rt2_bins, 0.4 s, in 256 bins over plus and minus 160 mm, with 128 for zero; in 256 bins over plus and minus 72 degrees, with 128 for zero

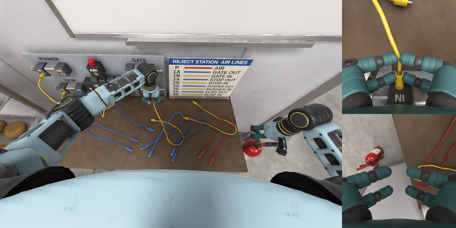R 285 -387 132, 0 0 -100, 29 96 0, 20, tips 19 -18 109, 19 18 109, -19 18 109, -19 -18 109. L 519 108 69, 3 0 -100, -1 100 0, 0, tips 18 7 107, 19 -8 108, -19 -11 107, -19 12 107. Base. Head 1 62. Camera 111 0 676, 47 1 -88, 2 -100 0

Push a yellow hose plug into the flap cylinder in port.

0 128 128 128 128 128 128 208 128 128 128 128 128 128 128 128 128 128 128 128 129 128 128 128 128 128 255 128 128 128 128 128 128 128 128 128 128 128 128 128 128 128 128 128
